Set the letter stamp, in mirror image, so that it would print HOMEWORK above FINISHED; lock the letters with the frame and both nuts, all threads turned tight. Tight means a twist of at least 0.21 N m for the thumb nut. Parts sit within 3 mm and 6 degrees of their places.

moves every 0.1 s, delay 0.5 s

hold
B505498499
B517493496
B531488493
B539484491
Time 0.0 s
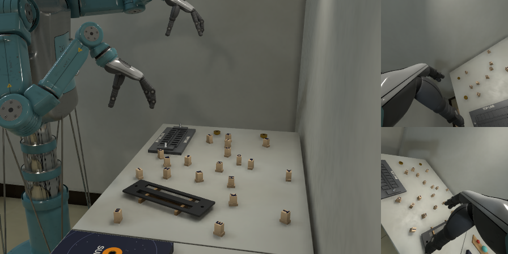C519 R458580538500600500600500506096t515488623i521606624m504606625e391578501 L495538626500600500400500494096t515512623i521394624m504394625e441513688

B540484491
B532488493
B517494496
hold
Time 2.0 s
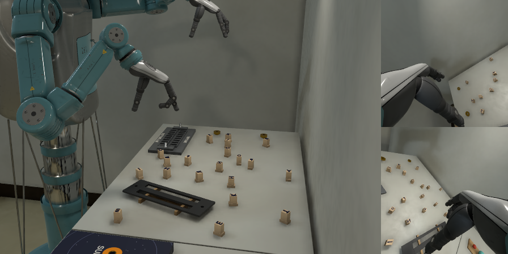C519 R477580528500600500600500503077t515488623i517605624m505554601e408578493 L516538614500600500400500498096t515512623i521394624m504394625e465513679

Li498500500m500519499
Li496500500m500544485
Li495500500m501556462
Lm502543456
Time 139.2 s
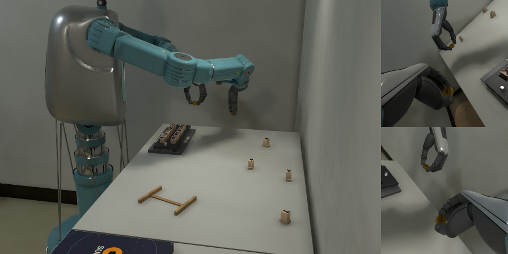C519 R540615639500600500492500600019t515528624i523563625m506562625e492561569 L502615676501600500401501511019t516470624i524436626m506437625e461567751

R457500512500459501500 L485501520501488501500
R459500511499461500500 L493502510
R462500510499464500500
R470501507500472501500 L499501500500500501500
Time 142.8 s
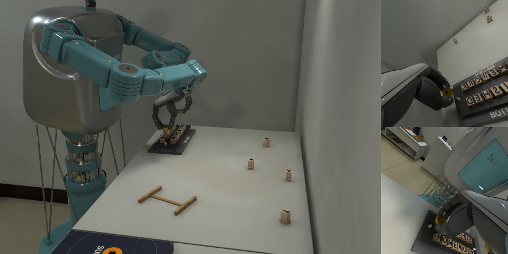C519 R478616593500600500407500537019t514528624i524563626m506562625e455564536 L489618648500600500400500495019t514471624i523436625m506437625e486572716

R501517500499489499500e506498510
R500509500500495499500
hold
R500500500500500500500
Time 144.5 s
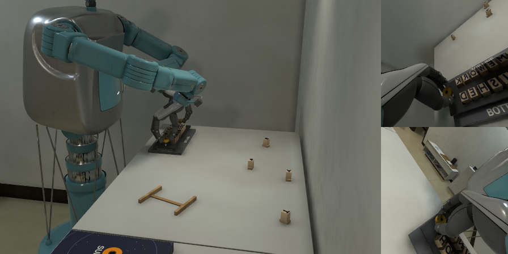C519 R478627594499600498401499483019t515528624i524563626m506562625e464560549 L489628649502600498400501495019t514471624i523436625m506437625e482577719

Le494508502
Le486517504
Le482522504
Le481523503
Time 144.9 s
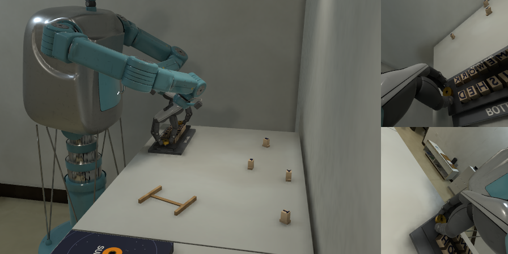C519 R478629594499600498402499483019t515528624i524563626m506562625e463561549 L489629649502600498400501494019t515471624i524437625m507436625e482577719

R500500500 Le480523502
R500500500 L500501500e483518501
R500501500 L500502500t503484496e490509501
R500502500500506500500 L500502500500506499500e497499507
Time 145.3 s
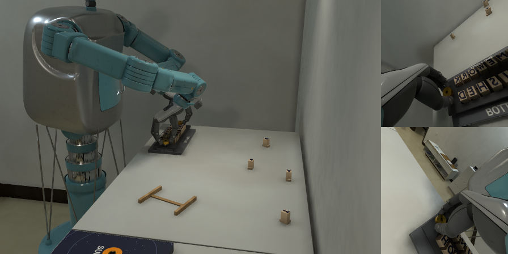C519 R478629594499600498401499483019t515528624i524563626m506562625e463560549 L489629649501600498400501494019t515471624i524437625m507436625e479581720

R500501500500518500500 L500501500500518499500
R501501500500533500500 L500501500500533500500
R501501499500546500500e484504471 L500501500500547501500e503464544
R501501499500554500500 L500501500500555501500
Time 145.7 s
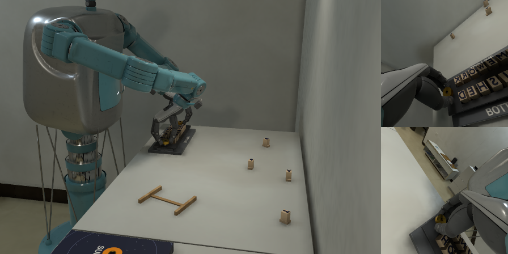C519 R478629594499600498401499483019t515528624i524563626m506562625e463560549 L489629649501600498400501494019t515471624i524436625m507436625e471590721

R502501499500557500500 L500501500500558501500
R502501499500554500500e469501462 L500501500499555501500e507459521
R502501498500546500500 L500501500499547501500
R502501498500541500500 L500501500499541501500
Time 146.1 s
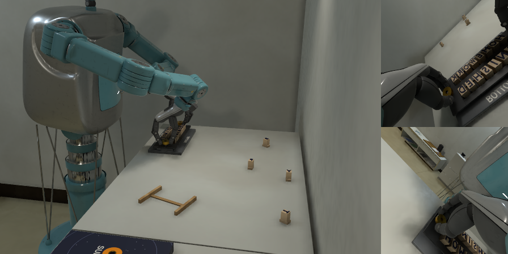C519 R478630594499600498402499517019t515528624i524563626m506562625e461562545 L489630649501600498404502529019t516471624i524436625m507437625e471586728

R502501498500539499500 L500501500499538501500
R502502498500538499500 L501501500500537500500
R501502498499537500500e479493483 L501501500501536500500
R501501498499537500500 L500501499501538500500
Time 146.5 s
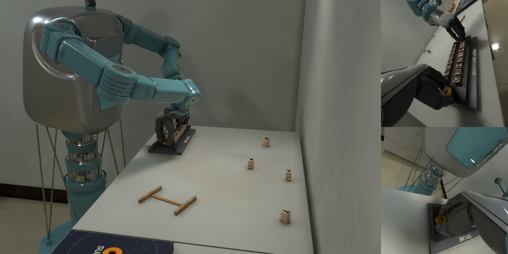C519 R478629594498600499443499582019t515529624i524563626m506562625e450563530 L489630649499600498455501589019t516471624i524436625m507436625e473568742

R500501498499540500500e473511488 L499502499500542501500t497486496i498512497
R500501498500544500500e465530492 L498502499501546501500e517506468
R501502498500548500500e462543501 L499502499501550500500
R503502496499551500500e468544509 L500501499501552500500
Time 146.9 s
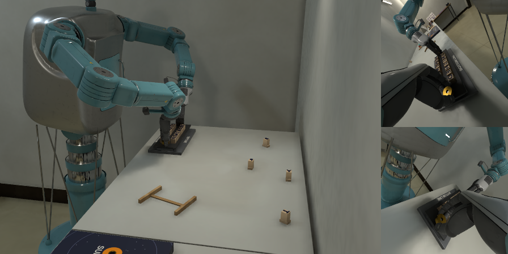C519 R478630594498600501495499600019t515529624i524564626m506563625e439563519 L490630649498600498509502600018t518470624i524435625m507438625e479557740

R503504494498555500500t508516496i499494498m498492497 L499502500501555500500
R503504495498558500500t504513496i499492497m499489495 L498503501502558500500i498512496m500502499e513501448
R501503496498559500500 L498503502502559499500
R501503496499559500500t498514496m499491497 L499502501502559499500e506495452
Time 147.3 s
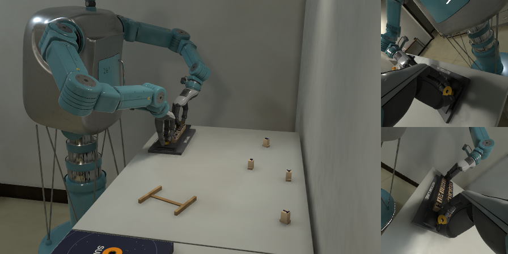C519 R477629594498600502552499585019t510528624i523561626m508564626e428567514 L490630649498600499565502576018t516470624i524435626m507437625e485558730

R500503496499554500500 L500502501502554499500
R499502496498545501500 L500502501501546499500
R499502497498531501500e509517532 L501502501501531499500
R499502497498515501500 L501501501501515499500
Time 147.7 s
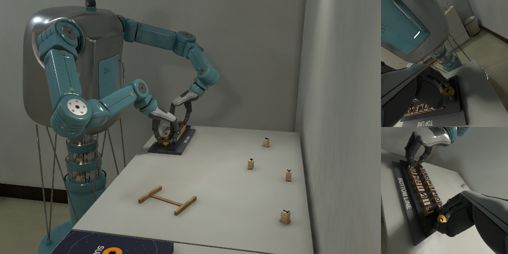C519 R478629594500600503597499523018t519529624i524562625m507563625e419584520 L490629648497600500600502507017t515469624i524435626m506439624e492559710

Rt497515496m500493497
Lt504487496
R498503497499500500500
Rt496515496i498493498 L502502500
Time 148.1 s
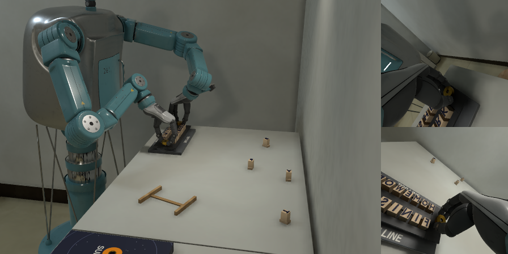C519 R478629594502600503589500454018t518529624i524561625m506562626e422600540 L489630648499600502579502439017t513469624i524435626m506438624e494557693

hold
hold
R499501497499497501500t498508498i499496499m500496499 L502500501501496499500t502493498i499506498m500502499
R499500496499490501500t501500500i501500500m500499500 L502498501501490499500t500500501i500501500m500501500e501498505
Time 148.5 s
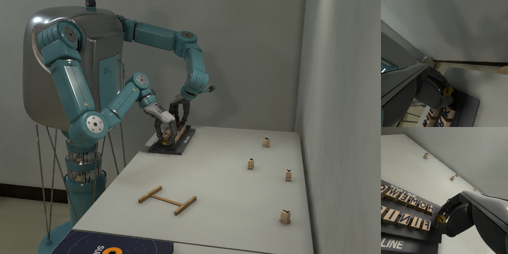C519 R478629594502600502585499447018t518528624i524561625m506562626e423602544 L489630648499600502575502434017t513469624i524435626m506438624e494557691

R499496496498475500500t500499500i500501500m500501500 L502495501501474500500t500501500i500499500m500499500
R499493497498459499500t499499500i500501500m500502500 L502491500501458500500t501501500i500498500m500499500
R499493499499449499500t498499500i500502500m500503500e489461449 L501492500500448500500t501502499i500497500m500498499e498501539
R499496500500445499500t499498500i500502500m500504500e489454450 L501496501500444500500t501503500i500497500e495500546
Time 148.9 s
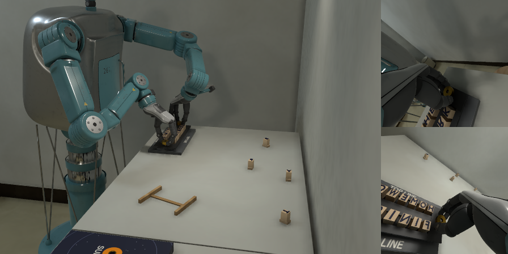C519 R478629594503600502585499448019t518529624i524562625m506562626e423602543 L489630648499600502575502434017t513469624i524435626m506438624e494557691

R499498500500443499500t500499500i500503500 L500499502500443501500t501503500i500498500m500497500e491502551
R499499500501443499500t498499500i500503500m500503500 L500500502499443502500m500497501
R500499500502448499500i500503500 L500499501499447501500t501501500
R501498499502453499500t497500500e515468489 L500499501499452501500t501501500e483496544
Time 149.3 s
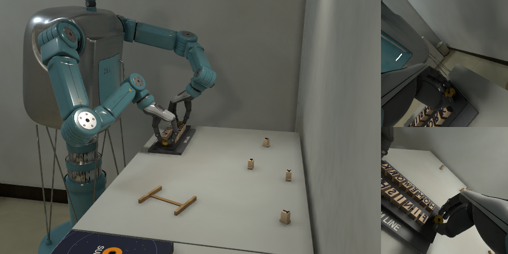C519 R478627593502600501599498488023t519526625i524563625m506564626e421596533 L490627648498600502596503473021t513471624i524433626m506436625e494557697

R502499499501456499500 L499499501499455501500m501499500
R502499499501458499500 L499500501499457500500i500501500
R501499500502458499500i499500500 L500501501499458500500
R501499501502460500500 L500500501498460500500
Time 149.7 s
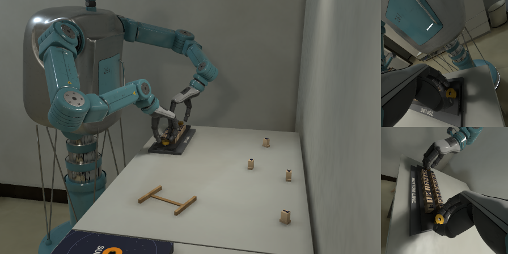C519 R478627593501600502577498564027t518525625i524567625m506568626e419578516 L490627649496600499585504552027t514474624i524431626m506433625e490558718

R501499501502464500500 L498499500498464500500e486501519
R501499501501466500500 L497499499499466500500e481519517
R500500501501465500500 L498500499499465500500e476535514
R500500501501461500500 L500500501499460499500
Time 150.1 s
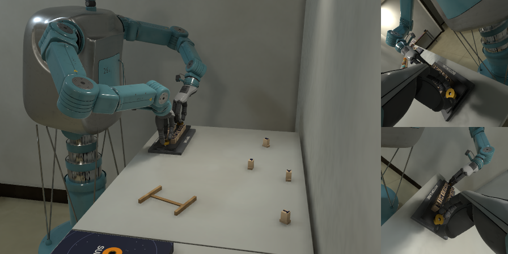C519 R478627592500600504523496597029t515525625i524568626m506568626e426568514 L490627649497600497535504594028t515474624i524431626m507432625e483556734

R501501500500458500500 L501500501499456499500
R501500500500454500500e536494534 L502499499499451499500
R500500501500448500500e537489539 L501500499499446498500
R501502501500445500500 L501502499500443498500
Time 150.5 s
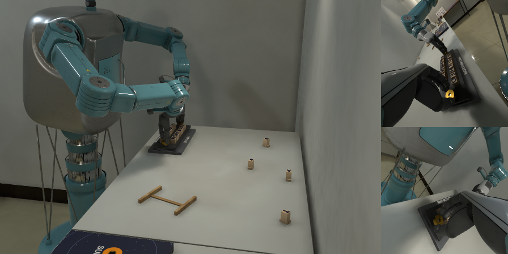C519 R478626593497600506470493595029t515525625i523568625m506568626e437569520 L489626649500600494483506598027t515475624i524432626m507432625e476558743

R501506502500444501500e530489543 L500505499500443498500
R500507501500457501500e523486532 L499505499501456498500
R501504500500476500500e513487518 L499504499501475499500
R500502500500488500500e506491509 L499503499501487500500
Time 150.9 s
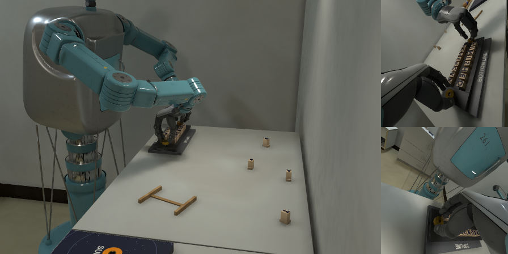C519 R478626593493600504419492558029t515525625i523568625m506568626e450569533 L489626649504600495426507566027t515475624i524432626m507432625e469573743

R500502501500491500500 L499502499501490500500
R500502500499491500500 L500503499501491500500
R500502500499491500500 L500501496500492499500e490514486
R499502500500491500500 L500499492499493499500e459535480
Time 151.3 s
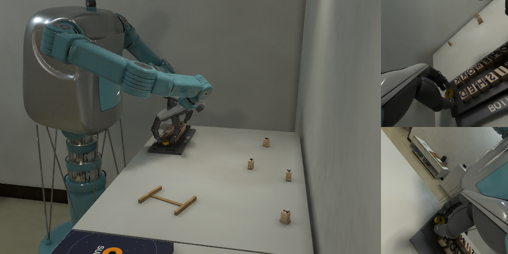C519 R478628593491600499401491492029t515525625i523568625m506568626e462564549 L489628649509600499400509502027t515475624i524432626m507432625e467593724

R500502500500493500500 L500502500500492500500e439542478
R500501500500496500500 L500504507502494500500e456525488
R500500501
hold
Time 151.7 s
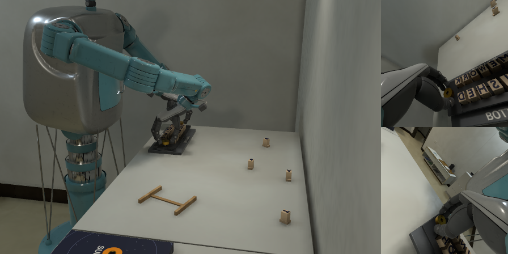C519 R478629593491600497403490478029t515525625i523568625m506568626e464562553 L489629648509600501401509487027t515475624i524432626m507432625e466596717

L500500500500500500500
L499500500
R500500500500501500500t500505500i500495500m500495500 L500500500500501500500t500496500i500505500m500504500
R500500500500505500500t500507498i500497499m500496498 L499500499500505500500m500505500
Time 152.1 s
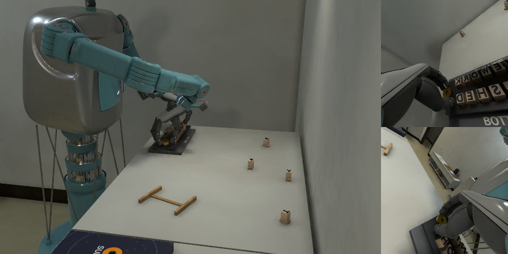C519 R478629593491600497405490470029t515525625i523568625m506568626e465562554 L489629649509600502403510478028t515475624i524432626m507431625e448609710

R499500500501514500500t500502500i500499500m500498500e497499491 L500500499500514500500t500496500
R499500499501530500500t500502499i500499499m500498499 L500501500500530500500t501496499i499502499m499501499
R500500499500543500500t501510498i500495499m500494499 L500501501500544500500t501488497i499506498m499504498
R500501499500551500500t502519495i499491498m500490497e479505463 L500500501500552500500t502481494i498509497m499508497e517461562
R500500498500554500500t503523493i499489497m499488495 L500500501500555501500t501481494m500508497
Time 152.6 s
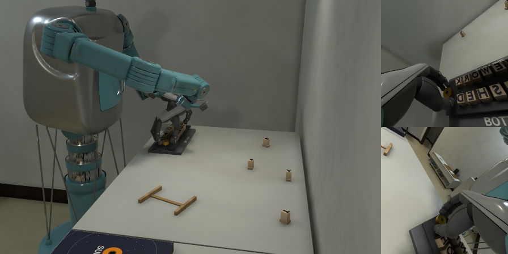C519 R478629593491600497405490470027t515526625i523567626m506568626e465562554 L489629649509600502403510479026t515474624i524433626m507432625e448609710

R500500498500555500500 L500500501500556501500t501481494i499510497m500508497
R499500498501554500500t503518494i498491497m500490496e463501456 L501500501499554501500
R499500498501549500500t502515495i498492498m500492497 L501500500499549501500
R499500499501544500500t502513496i498493498m500493497 L502500500499544501500t500483495i498508498
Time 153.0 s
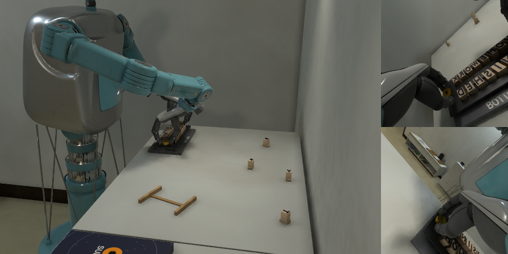C519 R478629594491600501401491510022t515528624i524565625m506565625e462563547 L489630648510600499402510519021t515472624i524436625m506435625e450603724

R499500499500542500500t502512496m500493497 L502500500499543501500
R499500499500542500500t502511497i499493498e470492476 L502500500499542500500t500484495i498507498m500507498e526482487
R499501499500541500500 L502500499500541500500t499485496m501506498
R499501499500538499500 L502500498500539500500t499486496
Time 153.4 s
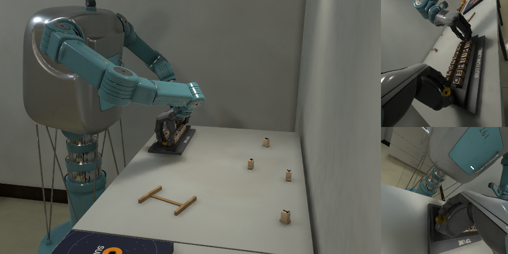C519 R478629593494600507438491578019t515530624i524564625m506564625e449564528 L489630649505600493447508584018t515470624i524438625m506436624e459583744

R499500499500535499500i498493498e477504490 L502500498500537500500t498487496m501505498
R498501500500534500500m500494498e473520495 L501500498500536500500t498488496i499506498
R498501500500537500500m500493497e469534501 L501500498500539500500t497488497
R499501500500541500500 L501500497500542500500t497489497m500505499
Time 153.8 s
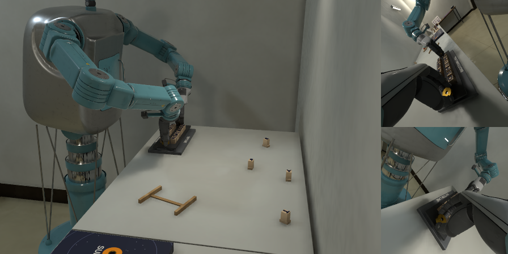C519 R478630593499600509497491600019t515530624i524564625m506565625e435563516 L489630649499600491507509599018t516470624i524437625m505436624e470571743

R499501500499544500500 L501500497501545500500t497488496m500505498
R500501500499549499500 L500500497501550500500e522494447
R500500500499555499500 L500500497501555499500
R500500500499557499500t503512497i498492498m500492498 L500500497501557499500e514490444
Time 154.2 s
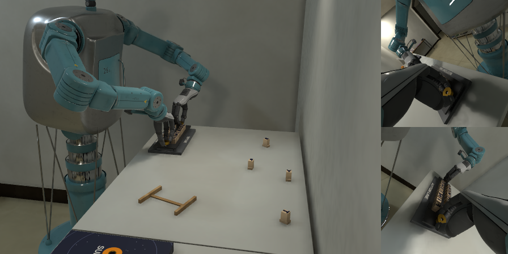C519 R478630593504600508549491587020t515530624i524564625m506565625e425565512 L489630649495600492557510581019t516471624i524437625m506436625e478572733

R500500500499554499500 L499499496501555500500t498486496i498508498m500506498e511484448
R500500500499546499500 L499499496501547500500m500507498e510477457
R500500500499534500500m500494498 L499499497501535500500i498509497e508477469
R499500500499518500500t500512497i499493498m500495498 L499499498501519499500t497486496
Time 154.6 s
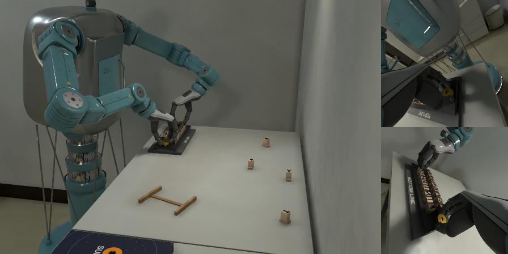C519 R478630594508600504591491541020t515530624i524564625m506565625e417581517 L490630649491599496595510530019t516470624i524437625m506436625e486571715

Rt500507498i499495498m500498498 Lt497487496
Rt500508498m500497498 Lt497488496i498508497m500507497
Lt498488497i498508498
R500500499500498500500t500506498i499496499m500497499 L499499498500500500500t499492498i499505499m500504499
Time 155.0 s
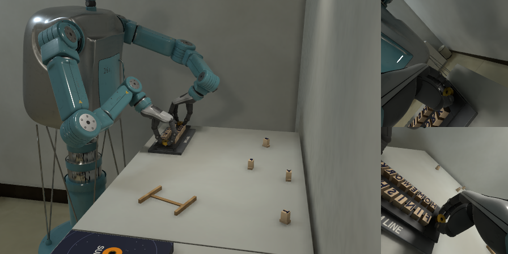C519 R478630594509600497594491466020t517529624i524564625m506563625e420600538 L490630649491600504589510456019t516470623i524436626m506435625e492565695

R500499499500495500500t500501500i500499500m500499500 L499498498500496500500t500498500i500501500m500501500
R500497499500487500500t500499500i500501500m500501500 L499496498501488500500t500501500i500499500m500499500
R500493499500471500500t500499500i500501500m500502500 L499493499501472500500t500501500m500499500e500499519
R500491499500457500500t499498500i500502500m500502500 L499492499500458500500t500502500i499499500m500498500e499499533
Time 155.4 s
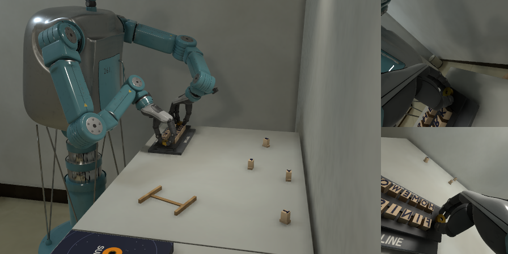C519 R478630594508600495587490451020t517529624i524565625m506564625e422603544 L490630649492600505581509442019t515470624i524437625m506435625e493561691

R499494499500449500500i500502500m500502500 L500495501500449500500m500498500e496502545
R499498500500445500500m500502500 L500498502500445501500t500502500i500497500e492504553
R499499500501443500500t499499500i500501500m500502500 L500499502500444501500t501502500m500499500
R499498499502445500500 L499500502500447501500
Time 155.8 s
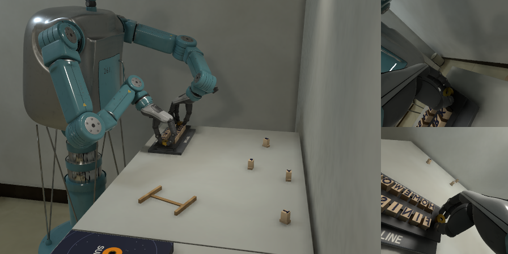C519 R478629594509600496590490458022t517528624i524565625m506565625e421602541 L490629649492600505585510449021t514471624i525435626m506434626e493561693

R501497498502453500500t499499500 L499500502500453501500e482499547
R502498499502460499500e518466490 L499500501500459500500
R502499499502463500500 L499500501500463500500
R502498498501464500500 L499501501499463500500
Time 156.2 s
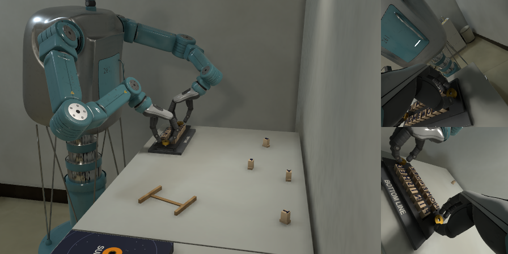C519 R478627593509600501596491526026t517526624i524567625m507567625e417585520 L490627648491600498598510516024t514473624i524434626m506432625e491562710

R502498500501463500500 L499501501499463500500
R502499501501463500500 L498500501499463500500
R502499501501464500500 L498499500499465500500
R500499501501465500500 L497499499499466501500e481515515
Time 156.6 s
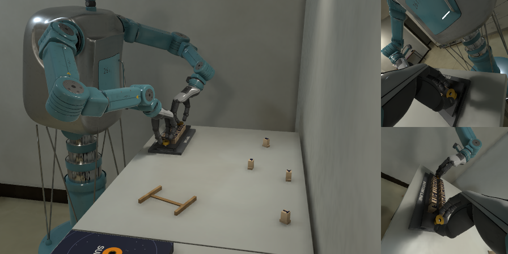C519 R477627593506600507556491582028t516525624i524568625m507568625e421568512 L490627649494600493564510576027t515474624i524432626m506432625e484561730

R501499501501466500500 L498500499500466501500e476532512
R501500501500463500500 L500501500500462500500e474539506
R501500500500459500500 L501500500500457499500
R501500500500454500500 L501500499500453499500
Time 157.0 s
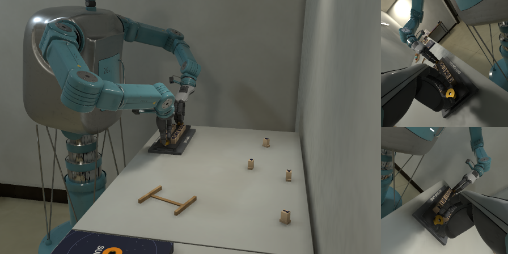C519 R478627593501600510506490599028t516525624i524568625m507568625e431565515 L489627649499600490515510598027t515474624i524432626m506432625e477559742

R501501501500449500500e539492542 L501499498500448498500
R501502502499446499500 L501501498500444498500
R501504501499445499500e530492546 L501503499500443499500
R500507501499450500500e523492540 L499506499500449499500
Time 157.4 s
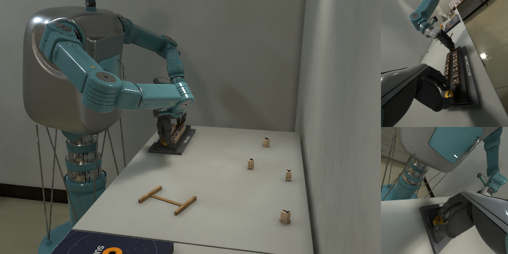C519 R478627593495599510455489589028t516525624i524568625m507568625e442567523 L488627649503600491465510593027t515474624i524432626m506432625e468569746

R500506501499462500500e517489530 L499506498501461499500
R500505500499471500500e511491520 L500505497501471499500e480528458
R500503500500482499500e506495512 L500503498501482500500e474524470
R499502500500492500500 L499503500501492501500
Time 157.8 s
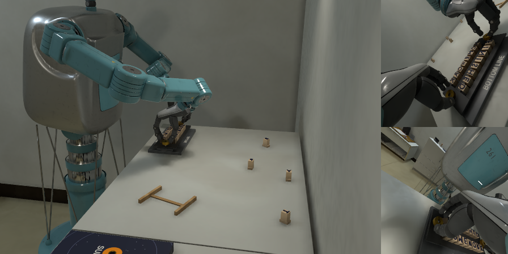C519 R478627593490599505408488536028t516525624i524568625m507568625e457565540 L489627648510599495411511544027t515474624i524432626m506432625e462589735

hold
hold
R500501501500505499500t499501500m500499500 L499500500501504499500i499502500m500501500
R500501501499511499500t499505500i500496500m500495500 L499500500501510499500t500496501i499506500m500505500
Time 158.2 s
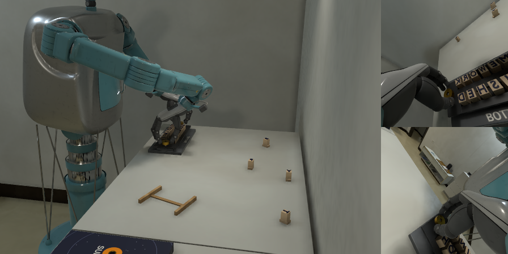C519 R478629593488599498403488478028t516525624i524568625m507568625e465561554 L489629648512599501402512485027t515474624i524432626m506432625e456604714

R501501500499525500500 L500501500500525500500
R501500499500539500500t500505500i500496500m500496500 L501501501500541500500m500501500
R500500498501549500500t501504499i499499500m500499499e481504462 L500500501500551500500t500497499i500502499m500502499e513461563
R499500498500554500500t503512497i499496499m500495498 L500500501500555500500t500491497i500503498m500503498
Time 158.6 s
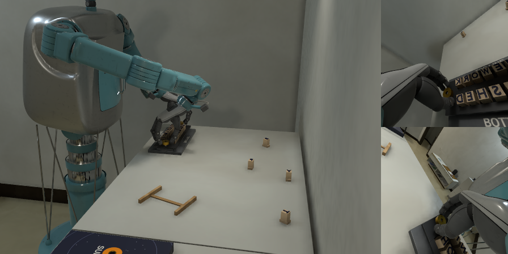C519 R478629593489599497405488471028t516525624i524568625m507568625e465561555 L489629648511599502403511478027t515474624i524432626m506432625e452607712

R499500498500556500500t504517494i498493497m499492496 L500501502500556501500t499490496i500504498m500505498
R499500498501555500500t503515495i499493498m499493497e463502453 L501500502499555501500t499490497
R499500498501548500500t503515496i499492498m499492497 L502499502499549501500t499487496i499505499m500506498
R498499499501541501500t503516496i499491498 L502499501499541501500t500484495i499506498m499507497
